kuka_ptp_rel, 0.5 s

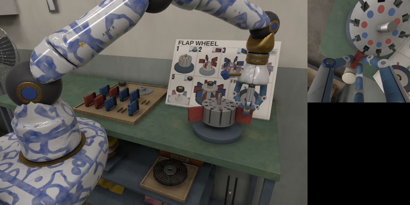R joints 48 51 1 62 -2 70 -48, 447 -432 96, -6 3 -100, 100 3 -6, 16, tips 0 -22 146, 12 7 144, -10 7 146. Torso joints 501. Base. Camera -208 -443 411, 80 42 -43, 45 -89 -5

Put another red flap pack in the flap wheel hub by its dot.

PTP_REL {A1 -0.08, A2 -1.06, A3 0.01, A4 -0.79, A5 0.03, A6 1.85, A7 0.03}
GRIP(26.1)
SET_thumb({thumb_x 0.0, thumb_y -1.8, thumb_z 0.5})
SET_index({index_x 6.1, index_y 3.0, index_z 1.6})
SET_middle({middle_x -4.1, middle_y 1.7, middle_z 0.2})
